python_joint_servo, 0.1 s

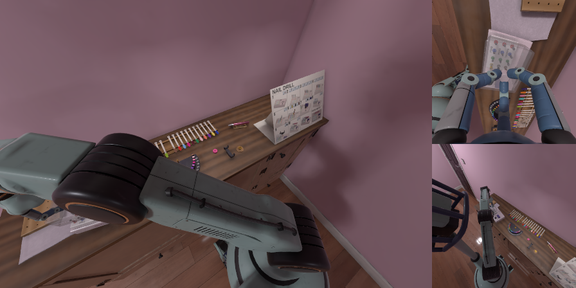R joints -54 47 51 -10 77 83, 408 515 171, 8 -2 -100, 88 -47 8, 12, tips 0 -13 146, 13 7 146, -13 8 146. Torso joints 290. Base. Head -31 52. Camera 36 171 645, 53 -32 -78, -52 -85 0
arm.servo_j([-0.934, 0.816, 0.885, -0.181, 1.339, 1.455])
arm.gripper.move(0.012)
arm.move_thumb(0.000, -0.013, 0.146)
arm.move_index(0.013, 0.007, 0.146)
arm.move_middle(-0.013, 0.008, 0.146)
torso.move(0.290)
base.move(0.000, 0.000, 0.000)
head.move(-0.548, 0.899)

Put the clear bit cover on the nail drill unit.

arm.servo_j([-0.931, 0.818, 0.909, -0.176, 1.314, 1.462])
arm.gripper.move(0.000)
arm.move_thumb(0.000, 0.006, 0.135)
arm.move_index(-0.010, -0.006, 0.130)
arm.move_middle(0.010, -0.006, 0.130)
